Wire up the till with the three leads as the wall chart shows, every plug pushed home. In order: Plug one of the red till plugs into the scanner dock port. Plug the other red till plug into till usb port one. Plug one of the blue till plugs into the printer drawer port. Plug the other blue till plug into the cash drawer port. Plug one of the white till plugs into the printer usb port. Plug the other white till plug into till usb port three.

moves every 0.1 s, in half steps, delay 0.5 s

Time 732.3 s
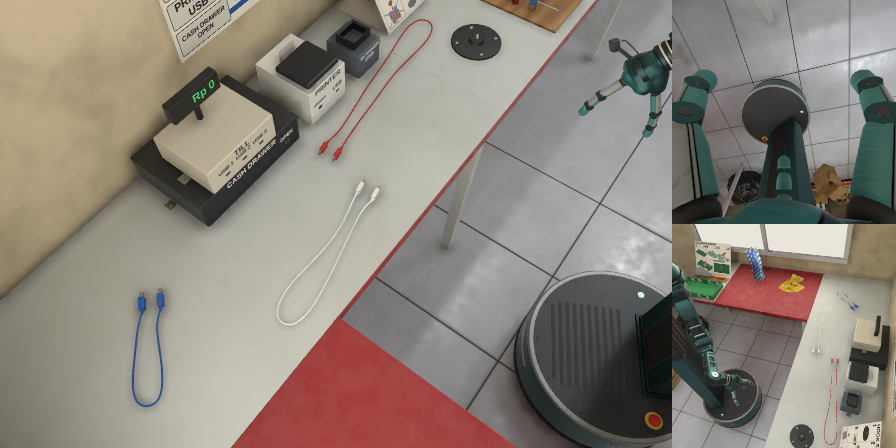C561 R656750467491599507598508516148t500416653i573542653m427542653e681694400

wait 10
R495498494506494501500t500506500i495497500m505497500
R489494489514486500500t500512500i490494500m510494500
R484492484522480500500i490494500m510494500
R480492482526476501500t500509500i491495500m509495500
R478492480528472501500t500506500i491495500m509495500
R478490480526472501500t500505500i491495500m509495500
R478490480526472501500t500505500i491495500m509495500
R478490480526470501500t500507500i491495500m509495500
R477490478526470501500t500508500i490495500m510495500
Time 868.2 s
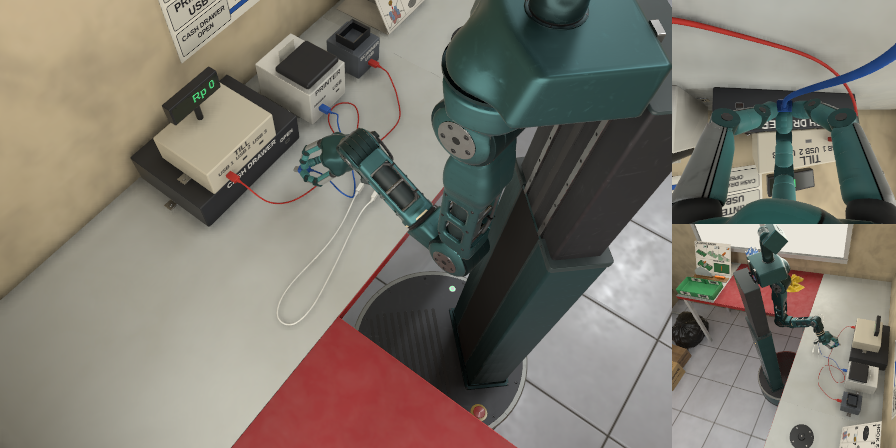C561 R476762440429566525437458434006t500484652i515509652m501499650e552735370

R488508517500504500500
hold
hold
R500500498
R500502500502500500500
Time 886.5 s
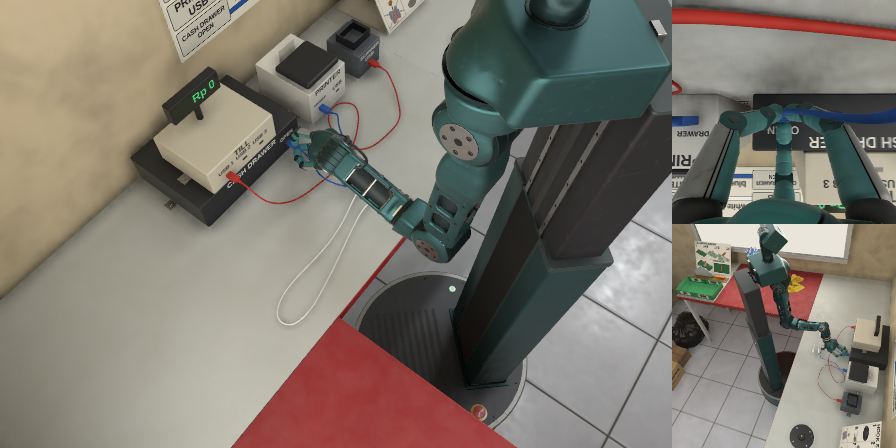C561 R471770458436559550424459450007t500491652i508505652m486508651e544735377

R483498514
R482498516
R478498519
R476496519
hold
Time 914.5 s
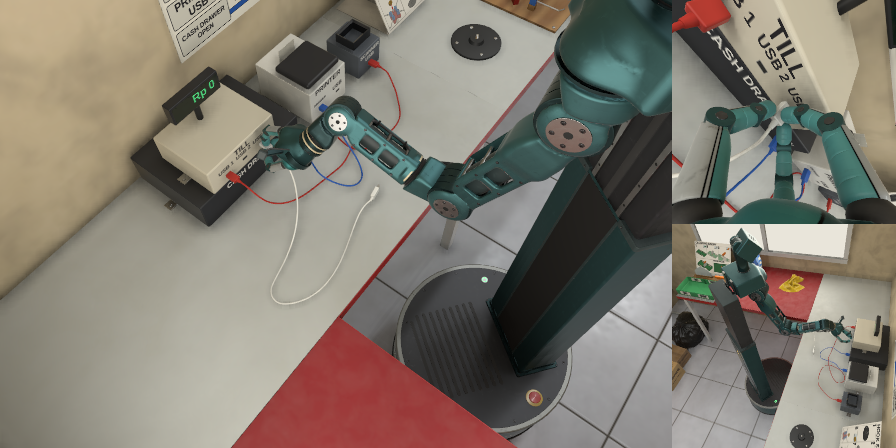C561 R455750445435556551532459585012t500481652i504502650m484509651e552728397

Rt500511494i485492488m516491491
Rt500513492i481489485m520489488
Rt500512494i483490487m518490490
Rt500514493i481489486m519489489
Rt500516491i480489484m522488486
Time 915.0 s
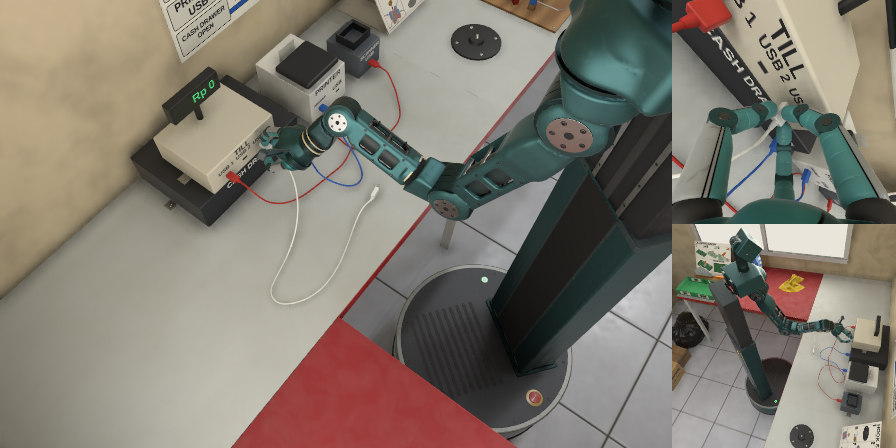C561 R455750445435556551532459585013t500483653i506503652m483510652e552728397

Rt500517491i479488483m523487485
hold
hold
R506504497
R507502495
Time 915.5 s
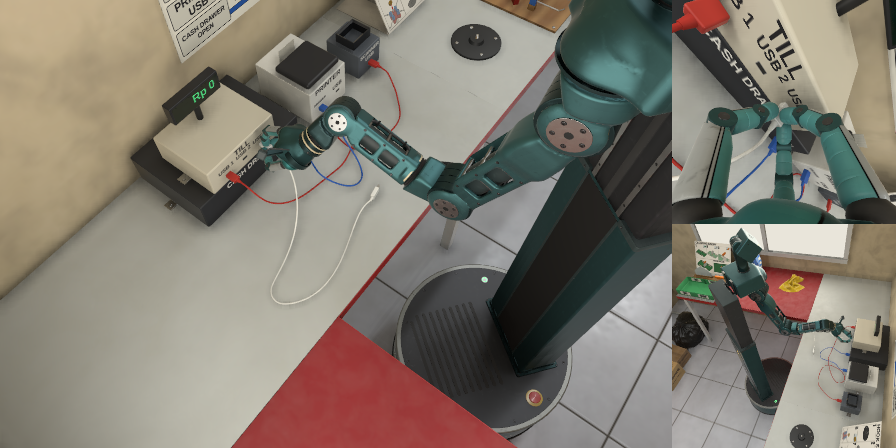C561 R455750445435556552532458585007t500484651i503502650m485508651e552728397

R511502491
R517504486
R522504481t500517490i481489484m522488485
R528504479
R530502477t500518489i488493491m522488485
R528498481t500513493i495497498m518490488
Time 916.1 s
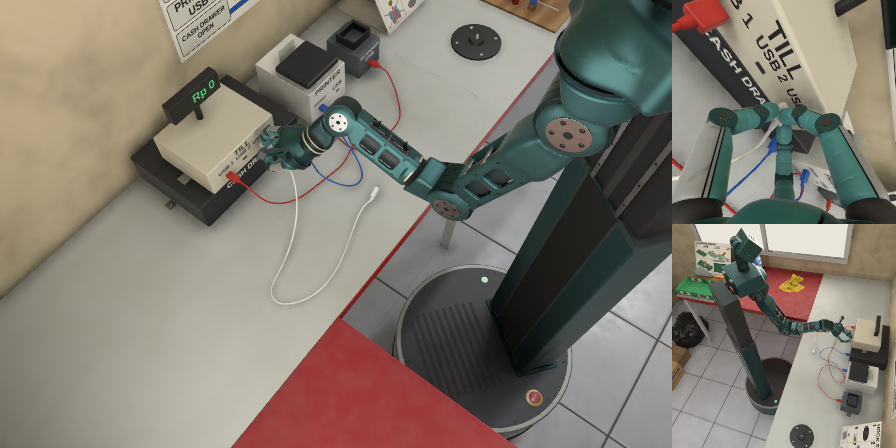C561 R455749445435555552532458585006t500484651i502501649m486508651e553728396

R535494488t500491506i520512518m491505507
R526494497t500494506i520511518m493504507
R512496501t500497505i519511516m495503506
Rt500507501m502499501
Rt500511499m506497499
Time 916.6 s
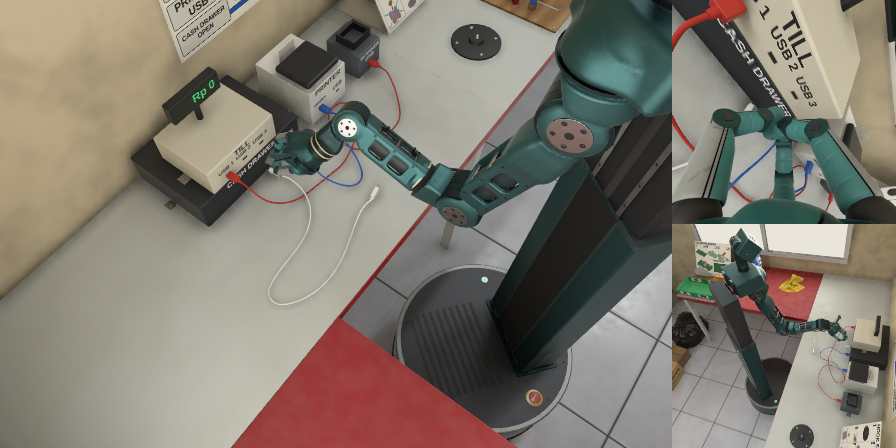C561 R460750441435556552532458585004t500492647i485492635m495503646e557730393

Rt500506499i507504502
R500502500504498500500t500498498i510506501m499500499
R502506498512494497500t500491498i514508500m494504499
R502508498519490494500t500489498i513508500m491505499
R498506500527486491500
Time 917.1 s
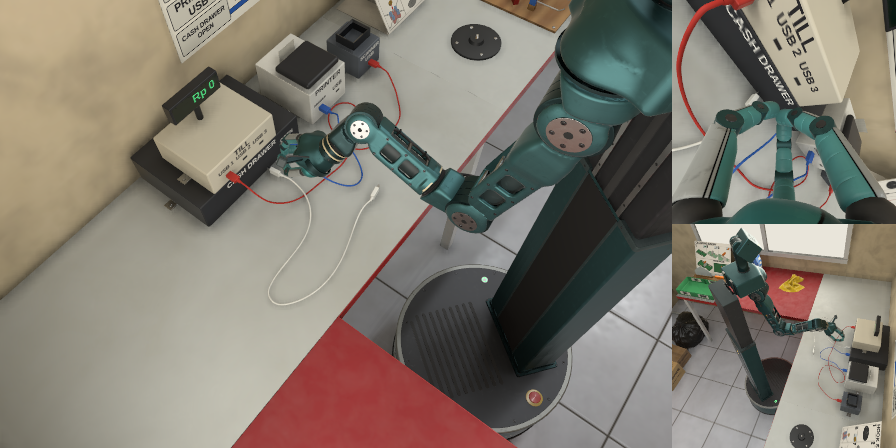C561 R466749439435556551532459585002t500486654i500500651m488507653e561731391

R496504502531482488500t500496500
R496504502531482488500
R496504502531482488500
R496504502531482486500
R496504500531482486500
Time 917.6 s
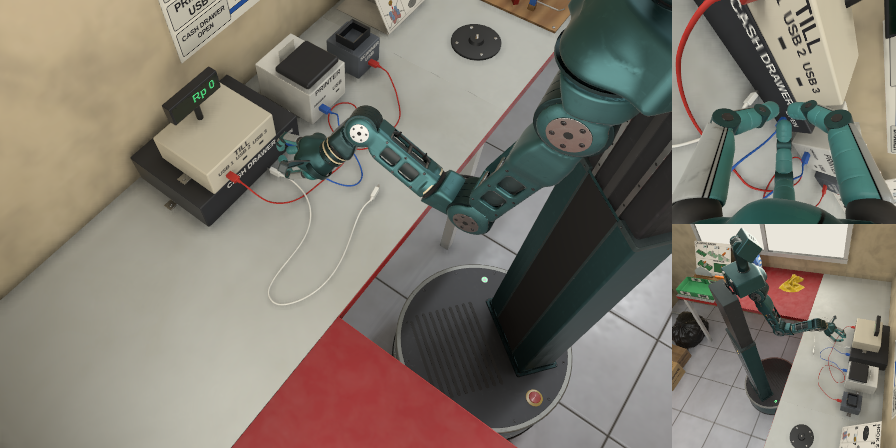C561 R466750439434554553527451583017t500482653i514508652m486508652e562732391

R496504502531482486500
R496506502529482487500
R496504502528482485500
R496502502528482485500
R496502504528482483500
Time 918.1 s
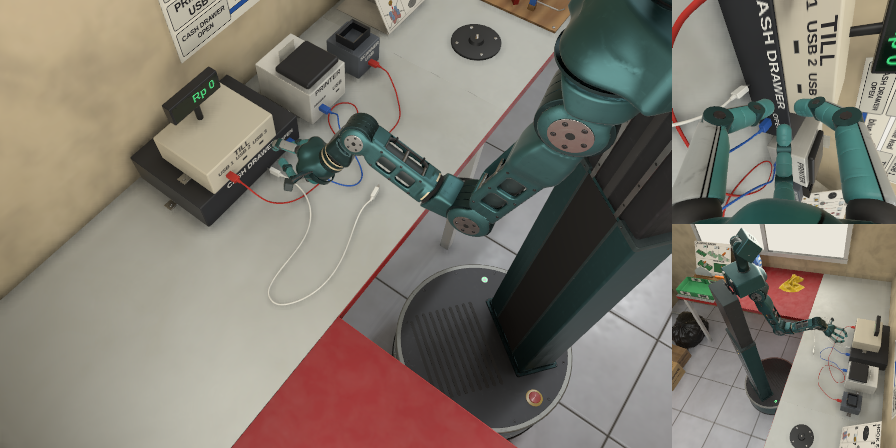C561 R465751440431546556508428569027t500478653i519511652m481511652e561732390

R496504504528482483500
R496504502526482483500
R496504502526482483500
R496504502526480481500
R496504502526480481500
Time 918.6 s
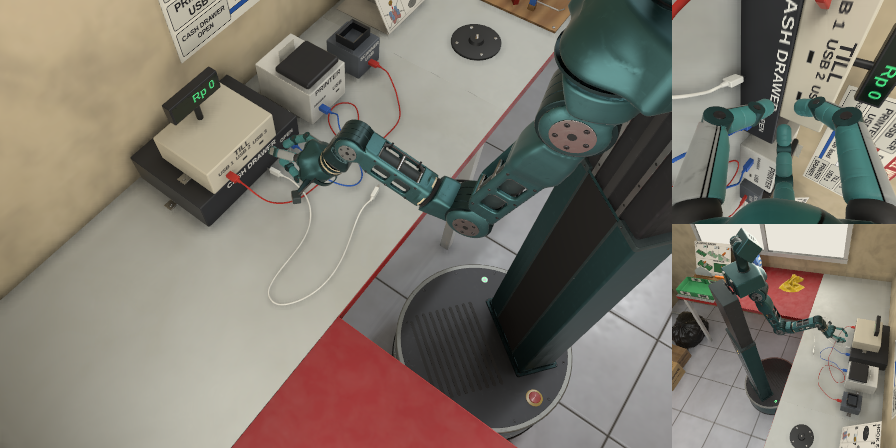C561 R463752440427540555487412546027t500478653i519511652m481511652e560732389

R496502502526482481500
R496502502526482479500
R496502504526482479500
R494504505524482479500
R494504503524482477500
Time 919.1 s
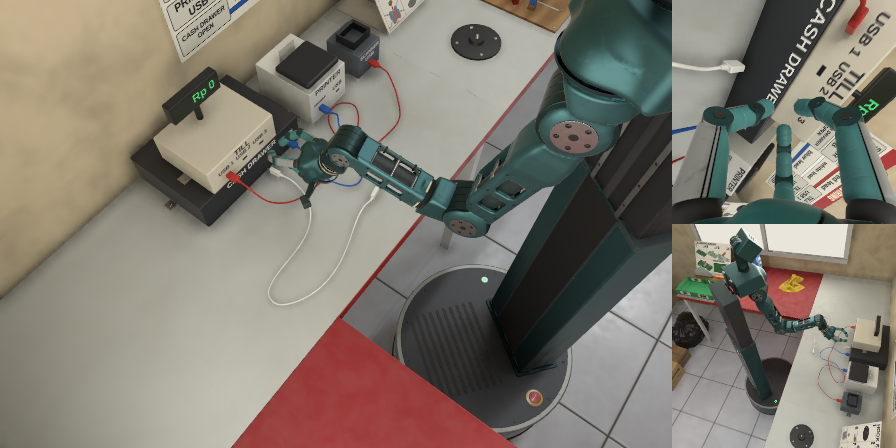C561 R462753441424539552467408520027t500478653i519511652m481511652e559731389

R496502502524482477500
R496502502524482477500
R496504502521482475500
R496504502521482473500
R496504502521484473500
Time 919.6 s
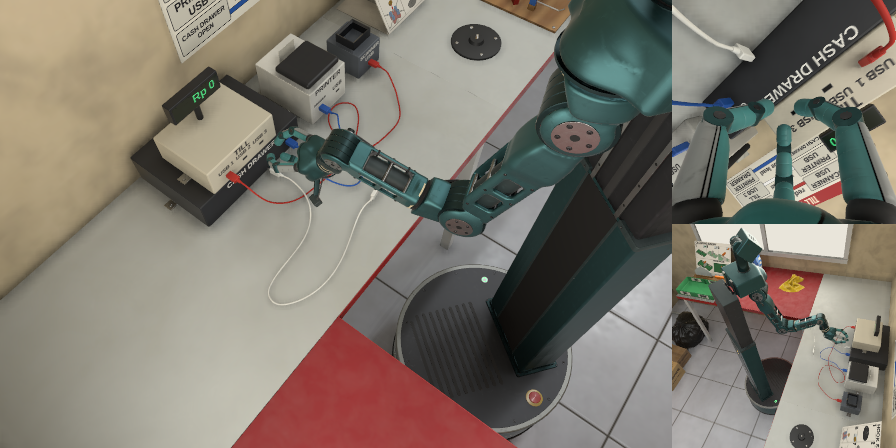C561 R461754442423541548450413494027t500478653i519511652m481511652e556730389

R496502502521484475500
R496504502521484473500
R496504502519484474500
R496506500516488478500
R496510500510492485500
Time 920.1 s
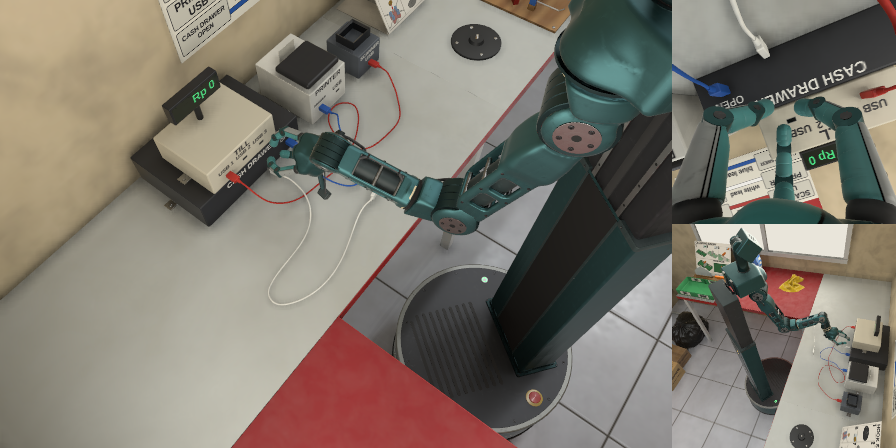C561 R460755443425550544435432465027t500478653i519511652m481511652e552729389

R498510500505496491500
hold
hold
R498516502500498500500
R496532502
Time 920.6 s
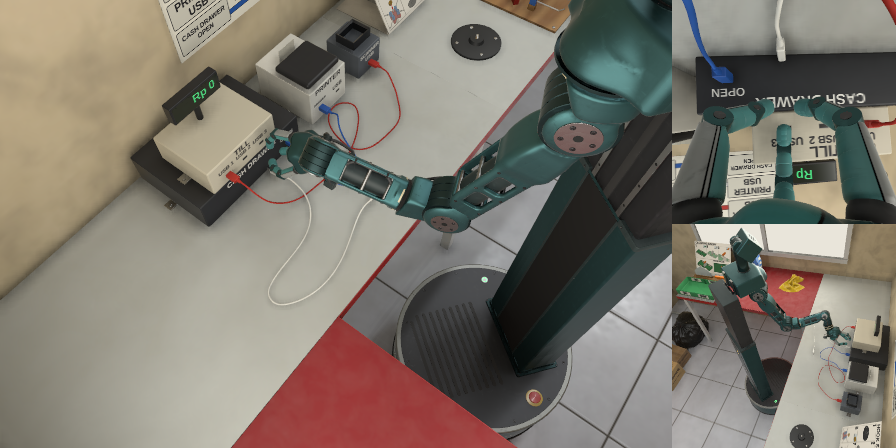C561 R459756443431558543428456446027t500478653i519511652m481511652e548727389

R496546502500496500500
R496552502
R498556502500498500500
R500552502500498500500
R500538502
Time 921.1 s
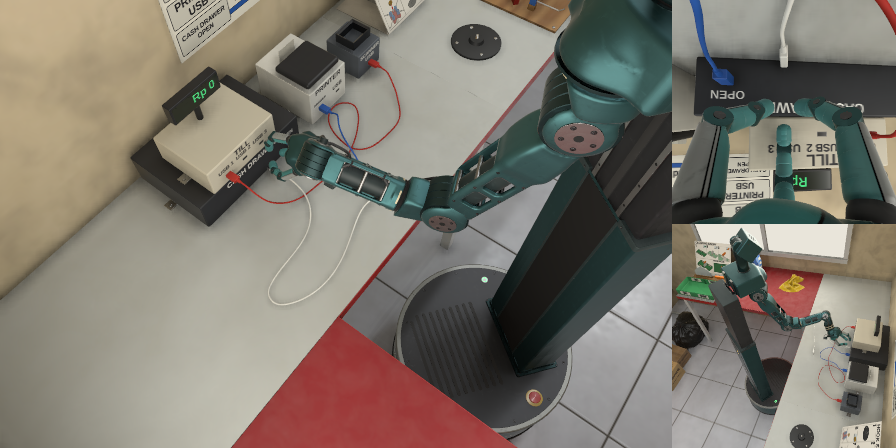C561 R459759443433560543428460443027t500478653i519511652m481511652e547727389

R500524500
R500510498
hold
hold
Rt500502500i498499500m501499500
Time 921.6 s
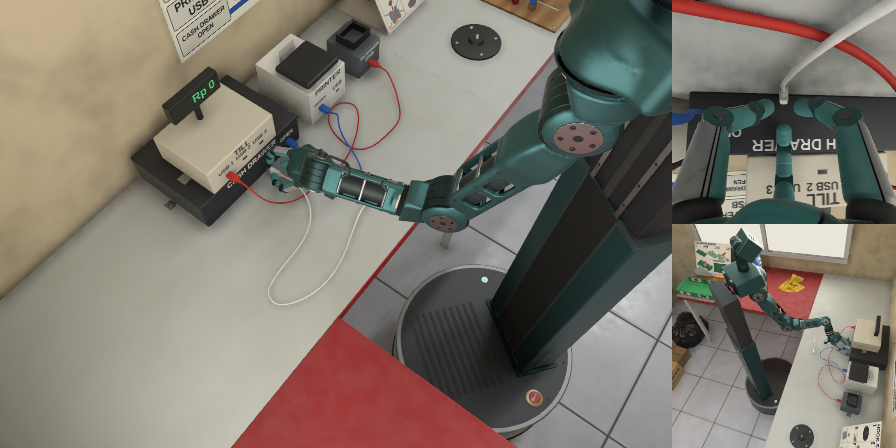C561 R458772444432560541430460441027t500478653i519511652m481511652e548727389

Rt500504500i496498500m503498500
Rt500504500
Rt500504500i496498500m503498500
Rt500504500i496498500m504498500
Rt500504500
Rt500504500i496498500m504498500
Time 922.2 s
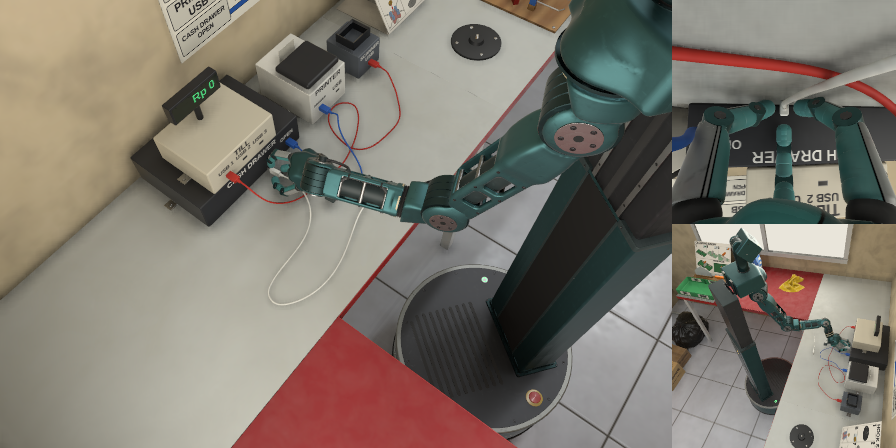C561 R458775444431560541430460441025t500480652i518511652m482511652e548727389

Rt500499500i501500500m504498500
Rm504498500
Rm504498500
Rm504498500
Rm504498500
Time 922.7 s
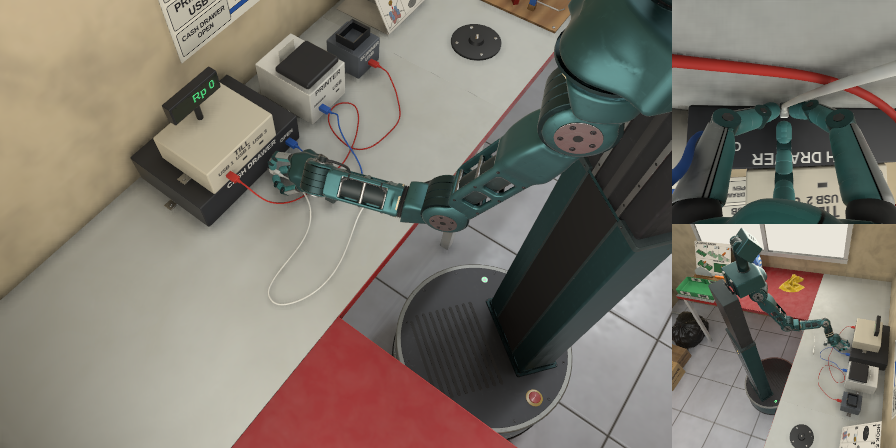C561 R458775444432560541430460441014t500486652i513508652m486508652e548727389

Rt500504498i494497497m505497497
Rt500505498i493496497m506497496
Rt500505498i493496497m506497496
Rt500505498i494496497m507496496
Rt500506498i493496497m508496496
Rt500507497i492495496m509495495
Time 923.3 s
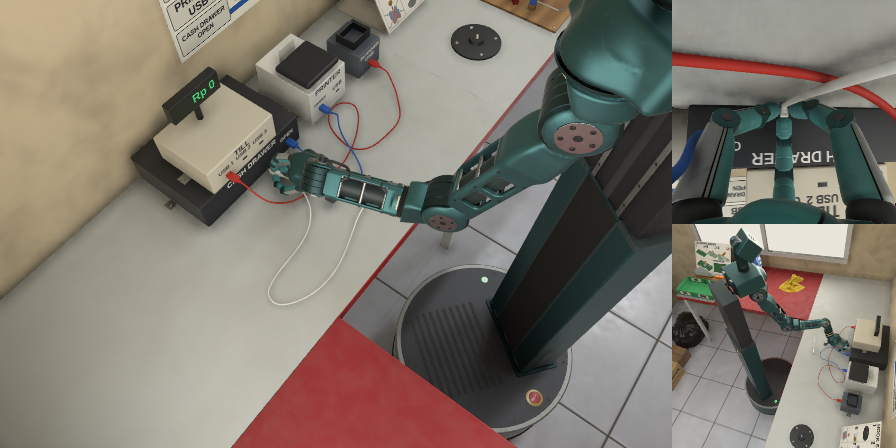C561 R458775444431560541430460441011t500485652i514508652m491505653e548727389

Ri491495495m509494494
Rt500508496i489494494m510494493
R502498500t500509496m511493493
R504494498t500510495i487493493m512493493
R506486495i486492492m511493493
R509476491t500510495m510494494
R515454488m508495495
R520438484t500511494
R530442477t500512494i485491491
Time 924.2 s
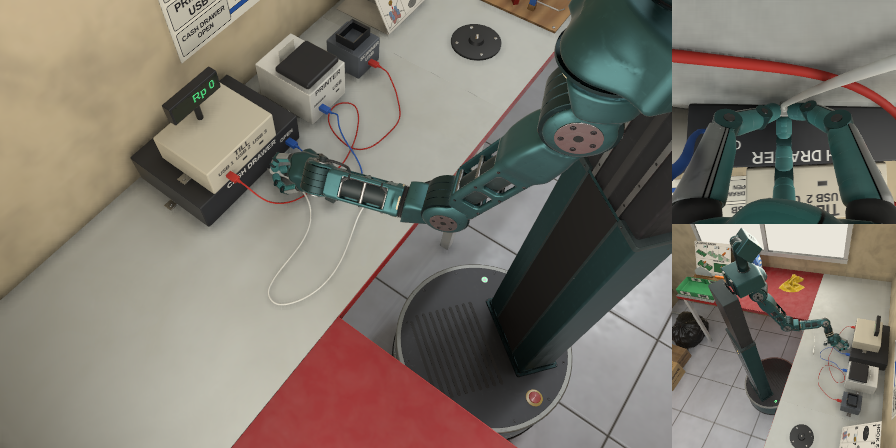C561 R458775444431560541430460441005t500487652i511506651m494504651e548727389

R537456474498500502500t500513493i483490489m510494493
R534468478489498507500t500515491i482489487m512493491
R524476485477496513500t500516491i481488487m513492491
R517484492469494514500
R514488498466494516500t500510494i487491491m506496496
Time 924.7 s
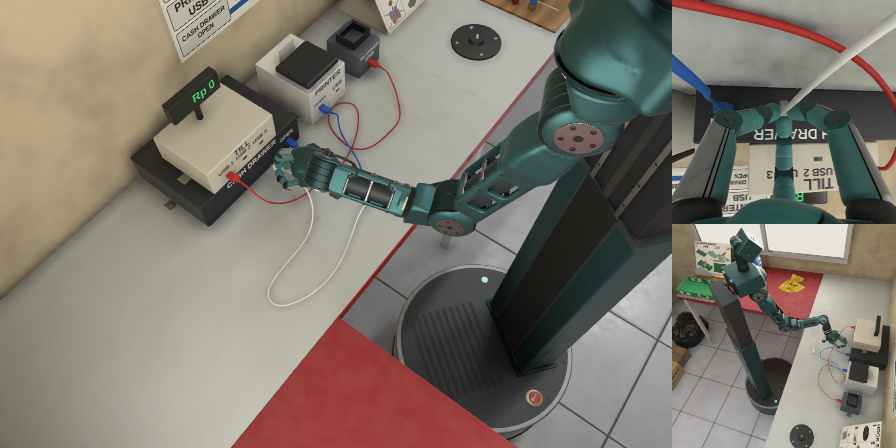C561 R462766441432560541430460441003t500488652i511506651m496503650e552729388

R511490505466494516500i487491491
R511492507468496516500t500511494i487491491
R511494507475496513500i487491491
R509498507483496508500i487491492m506496497
R504500504490498503500i487491491m505496497
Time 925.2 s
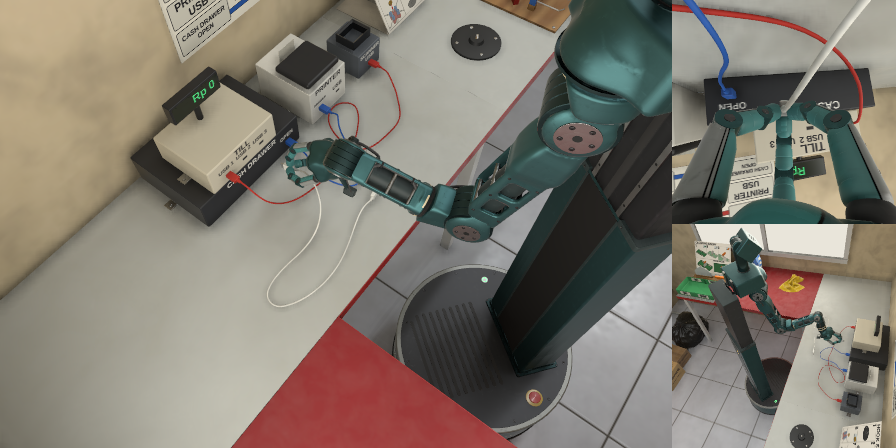C561 R469758436427560533433450445003t500488651i511506651m496502650e560732387

Ri487490491
Ri487490491
Ri487490491
Ri487490491
Ri487490491m505496497 B501500493
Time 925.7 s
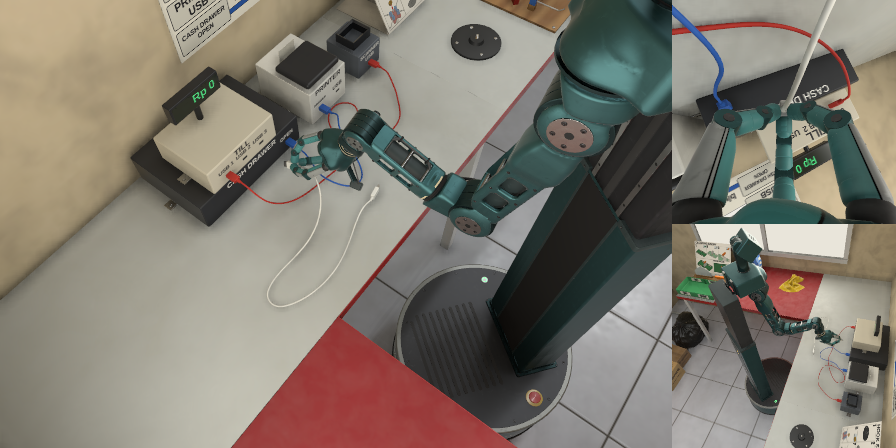C561 R472755437418556513444428459003t500488651i511506651m496502650e563732390

Ri487490491m505496497 B502500480
R500500502i487490491m505496497 B504500465
Ri487490491m505496497 B506500452
Ri487489491m504497497 B507500441
R500500502i487489491m504497498 B508500433
Ri487489491m504497498 B509499427
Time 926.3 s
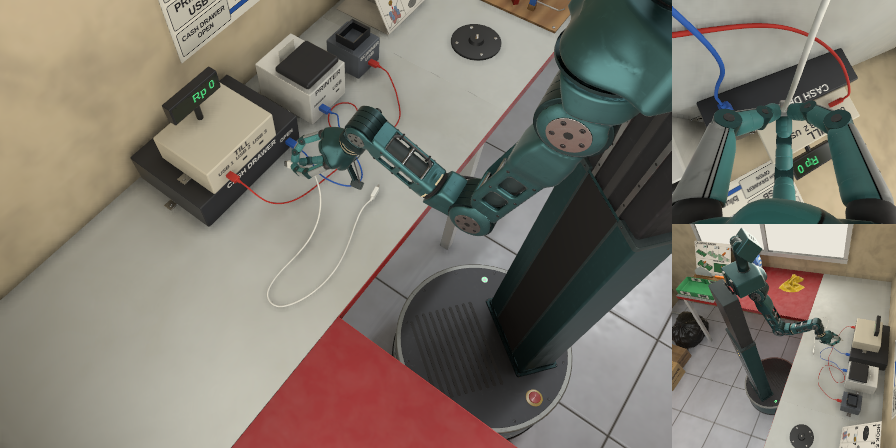C561 R472756437418556512444427460003t500488651i511506651m496503650e562732390

Ri487489491m504497498 B510499423
Ri487489491m504496498 B509499423
R500500502i487489491m504496498 B509499427
Ri487489491 B508499432
Ri487489490m504496497 B507500440
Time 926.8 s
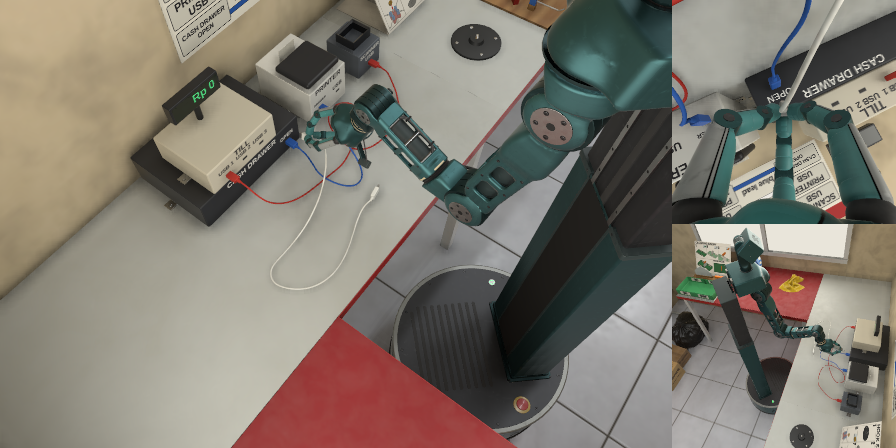C561 R481756459422556527438427471003t500488651i511506651m495503650e561732397

R500500498i487488490m504496497 B506500450
Ri487488490m504496497 B505500463
R498500498t501512493i487488490m504496497 B503500478
Ri487488490m504496497 B501500491
R498498498i487488490m504497497
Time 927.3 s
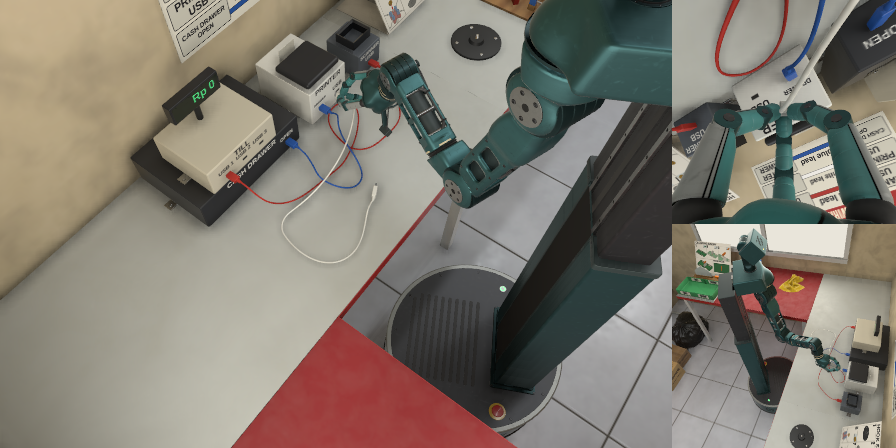C561 R501756489432556547433427489003t500488651i511506651m496503651e562732407

Rt501512494i487488491m504497498
Rt501512494i487488491m504497498
Ri487488490m504497497
Rt501512493i487488490m504497497
Ri487488490m504497498
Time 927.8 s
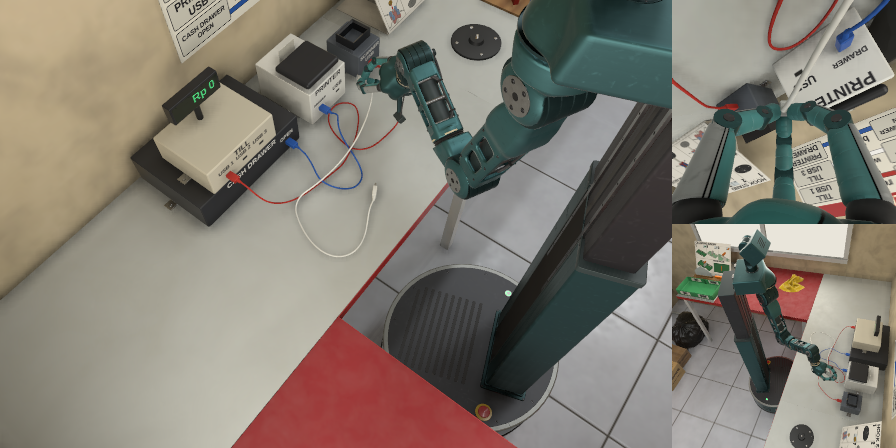C561 R512756499438556555432427497003t500488651i511506651m495503650e562732411

Ri487488490m504497498
Rt501512493i487487490m504497498
Ri487487490m504497498
Rt501513493i487487490m504497498
R500502500496500504500t501513493i487487490m504497498
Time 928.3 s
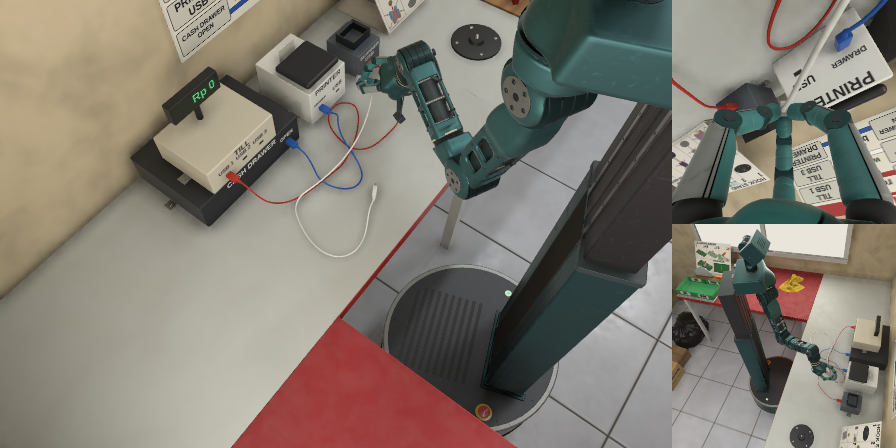C561 R512755499438556555432427497003t500488651i511506651m495503650e562732411

R502504500489500511500t501513493i487487490m504497498
R504508502482498518500t501513493i487487490m504497498
R504510504478496523500t501513493i487487490m504497498
R506510503475498527500t501513493i487487490m504497498
R506512501473498527500t501513493i487487490m504497498
R504512502473498527500t501513493i487487490m504497498
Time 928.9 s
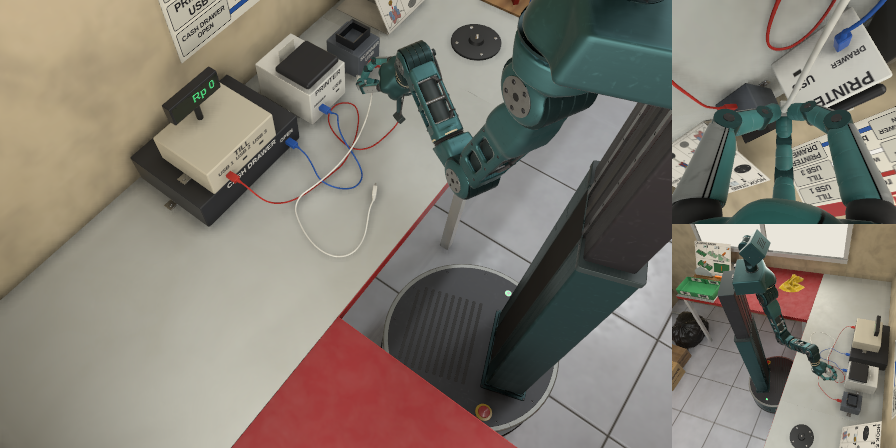C561 R511756499437556554433426498003t500488651i511506651m495503650e562732411

R504512502473496527500t501513493i487487489m504497498
R504512502473496527500t501513493i487487489m504497498
R504512504475498527500t501513493i486487489m504497498
R502514504475498527500t501513493i487487490m504497498
R502514504475498527500t501513493i487487490m503497498
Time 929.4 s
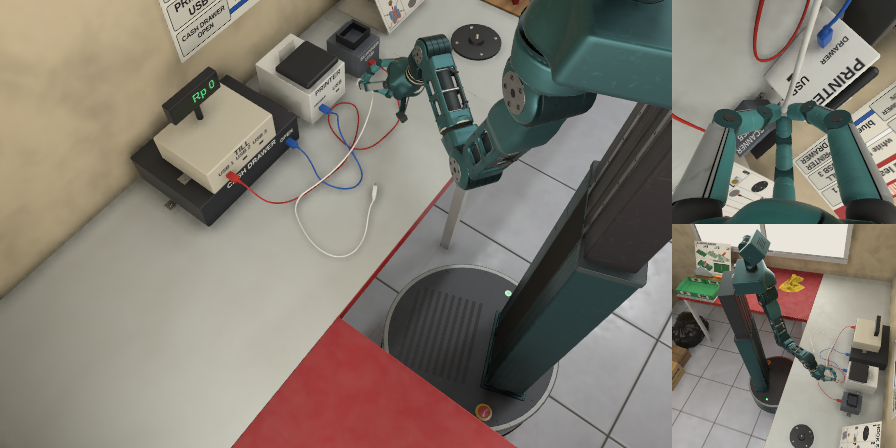C561 R512758499425551542450415513003t500488651i511506651m495503650e565731416

R502512504473498527500t501513493i487487490m503497498
R500512504473498527500t501513493i486487490m503497498
R498514504473496527500t501513493i486487490m503497498
R498514504475496527500t501513493i487487490m503497498
R495514507480498520500t501513493i486487489m503497498
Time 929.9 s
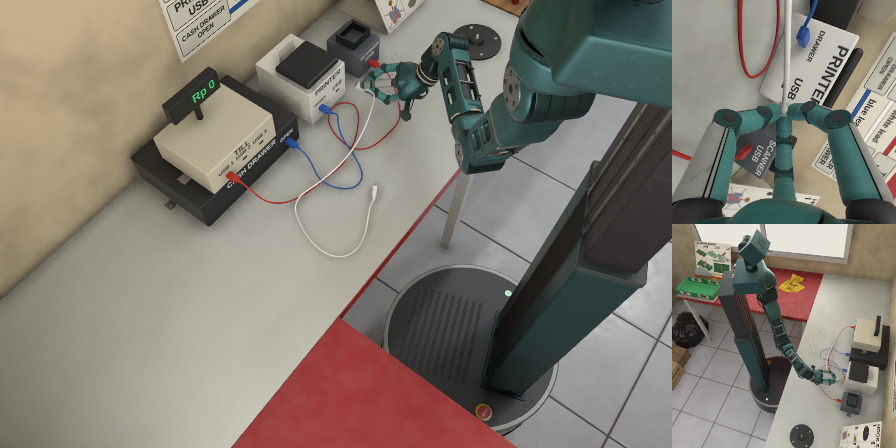C561 R513761499412538529472410533003t500488651i511506651m495503651e567728423

R487518512487500512500t501513493i486487489m503497498
R485514510t501513493i486487489m503497498
R493506505498500500500t501513493i486487490m503497498
Rt501513493i487487490m504497498
Rt501513493i487487490m504497498
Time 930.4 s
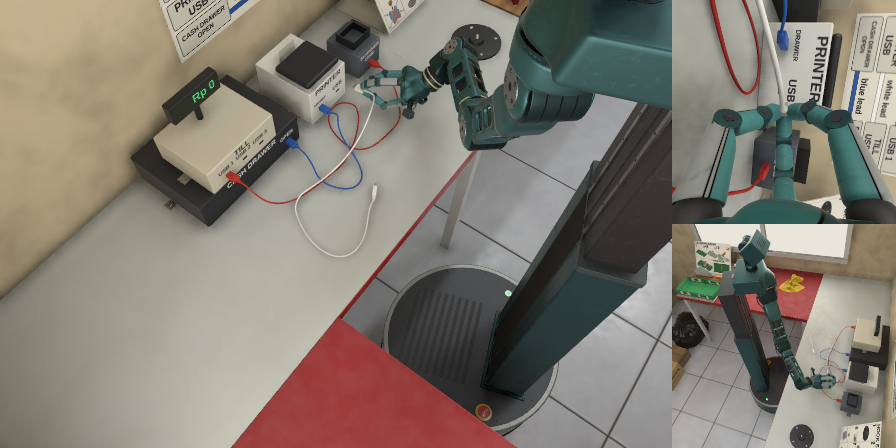C561 R513764500405522520491415552003t500488651i511506651m495503650e570723434

R500500500t501513493i486487490m503497498
R494502499t501513493i486487490m503497498
R485504496t501513493i486487490m503497498
R481506494t501513493i486487489m503497498
R479506492t501513493i486487489m504497498
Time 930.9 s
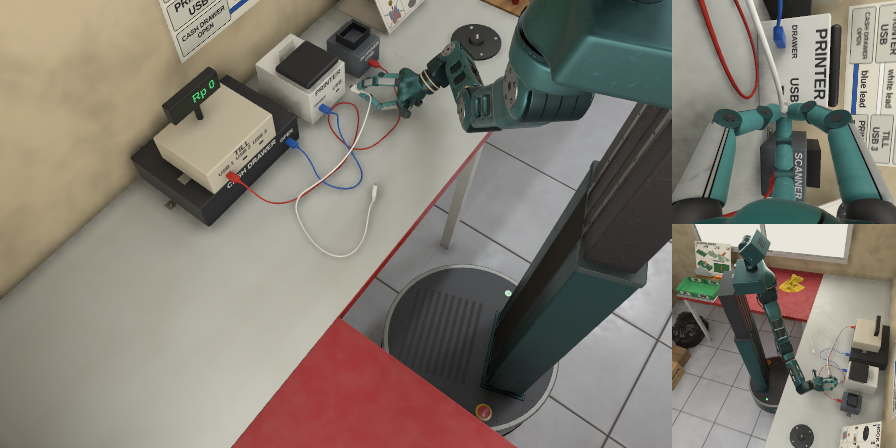C561 R510767502403516519498419559003t500488651i511506651m495503650e569719440

R479506492t501513493i486487489m504497498
R481506492500500498500t501513493i486487490m503497498
R483504496t501513493i487487490m503497498
R486502502t501513493i487487490m503497498
R492500503t501513493i486487490m503497498
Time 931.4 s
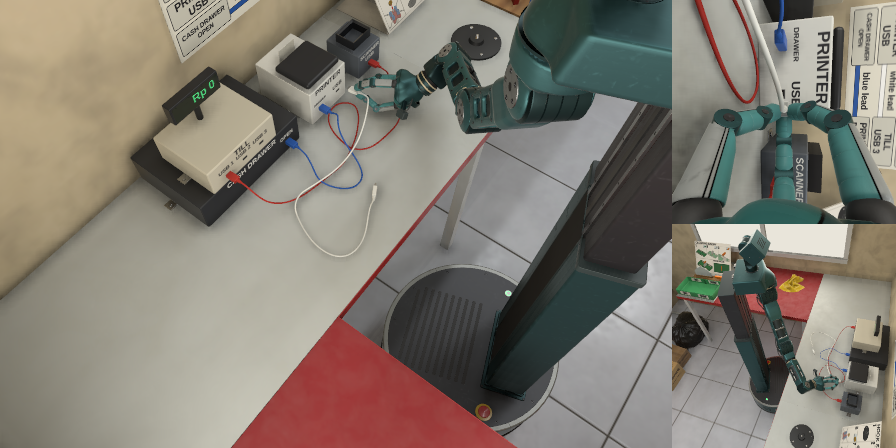C561 R508767501403516519498419559003t500488651i511506651m495503650e568719440

Ri486487489m503497498
R500498502i486487489m504497498
Ri487487489m504497498
Ri487487489m504497498
Rt501513493i487487490m503497498
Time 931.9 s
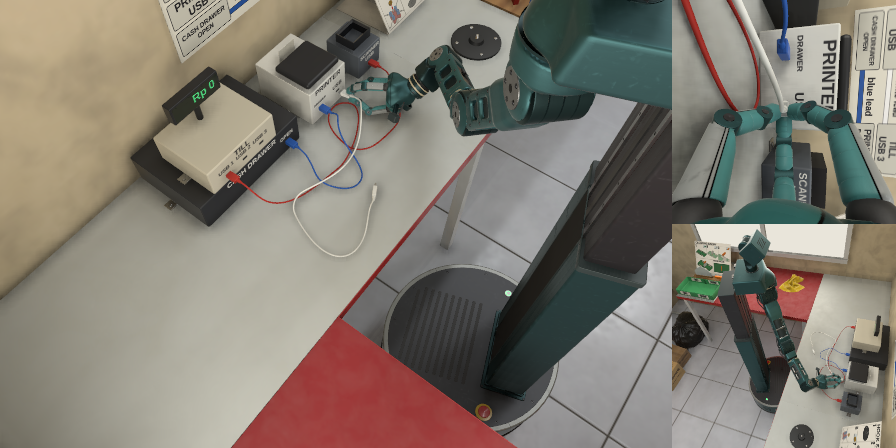C561 R503769500403517519497419559003t500488651i511506651m495503650e566719439

Rt501513493i487487490m503497498
R496500500498502500500t501513493i487487490m503497498
R494500503498502502500t501513493i487487490m503497498
R494500503t501513493i487487490m503497498
R494498503t501513493i487487490m503497498
R492500503t501513493i487487490m503497498
R493500505t501514492i486486489m504497498
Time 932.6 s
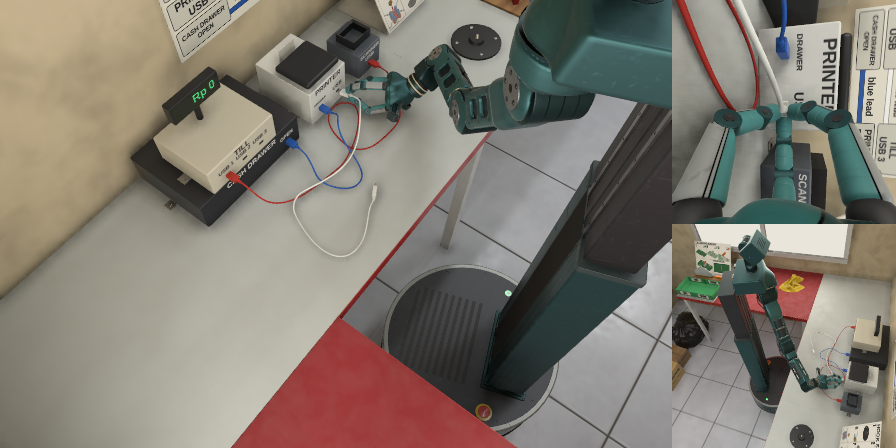C561 R503768501403517519497419559003t500488651i511506651m495503650e566719440

Rt501516491i484485487m505496497
Rt501517490i482484486m507495496
Rt501518489i481483484m508494495
Rt501518489i481483484m508494495
Rt501517490i481483484
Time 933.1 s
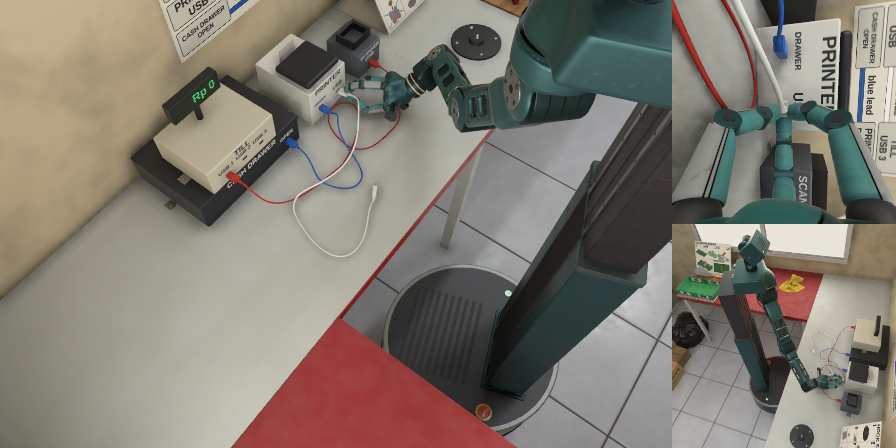C561 R502768501403516519498420559003t500488651i511506651m495503650e565718441

R492502503498500496500t501517490i482483485m508495496
R493504505497500494500t501517490i482483485m507495496
R493504505497500494500t501517490i482483485m507495496
R490506503498502496500t501517490i482483485m507495496
R490508503495502494500t501517490i482483485m507495496
R490508503495500494500t501517490i482483485m506495496
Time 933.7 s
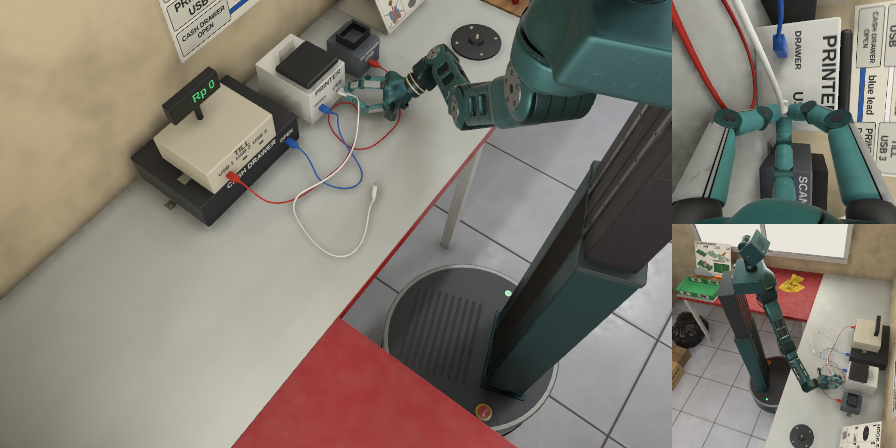C561 R502768502403517519498420560003t500488651i510506650m496502650e565718441

R490508503495500494500t501517490i482483485m506495496
R490510503495500494500t501517490i482483486m506495497
R490510503495500493500t501517490i482483486
R490510503t501518490i482482486m506496497
Rt501518489i482482485m506496496
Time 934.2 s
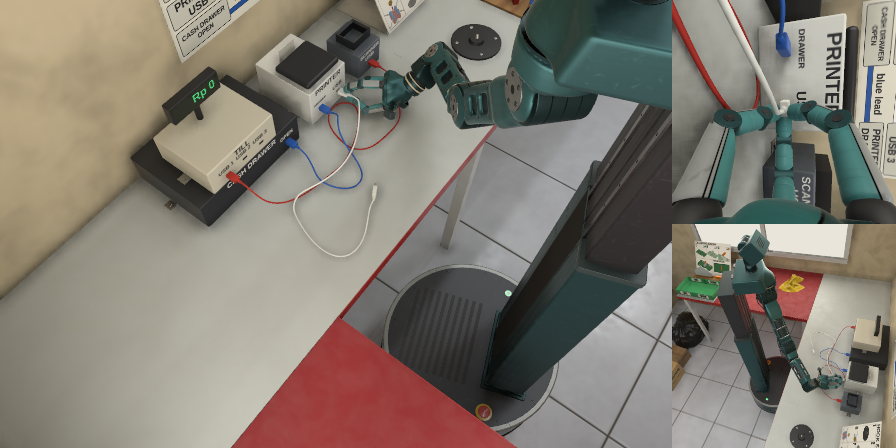C561 R502769502404521519495422562003t500488651i511506650m496502650e565717442

Rt501518489i482482485m506496496
Rt501518489i482482485
Rt501518489i482482485m506496497
R491508505t501521486i479481483m507495496
R489508505t501523486i478480482m509494495
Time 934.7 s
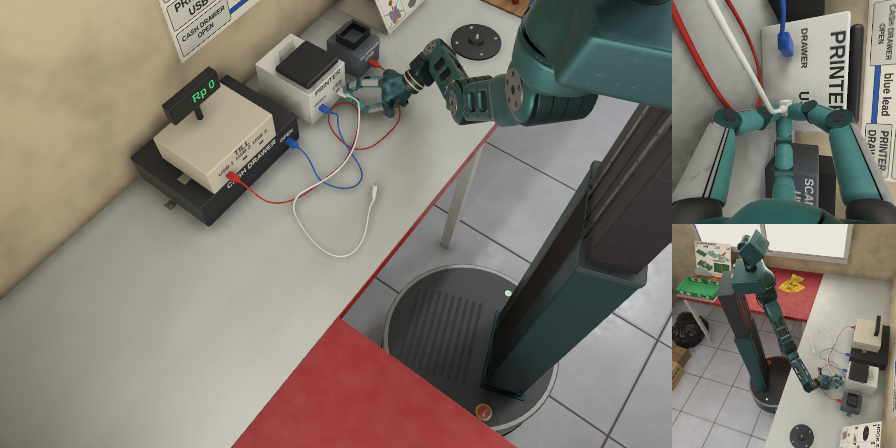C561 R501770502405524518493423564003t500488651i511506650m496502650e564716444

R487508508t501523485i477480481
R485508508t501522486i477480481
R483508508t501521486i477480481
R481508508t501521486i477480481m508495495
R479508508t500518490i476486485m519489484
R481508506500502496500
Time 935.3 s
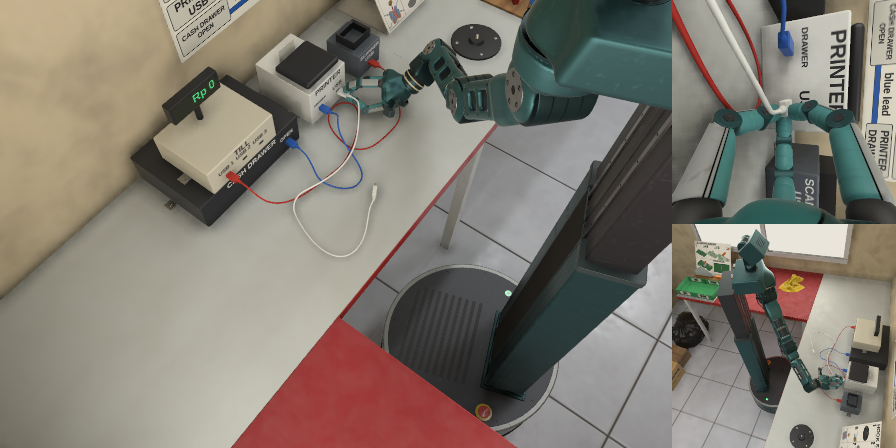C561 R501770502405524518493423564003t500489651i511507650m496502650e564715444

hold
Ri475486483m516491487
hold
R488506501
R494502501
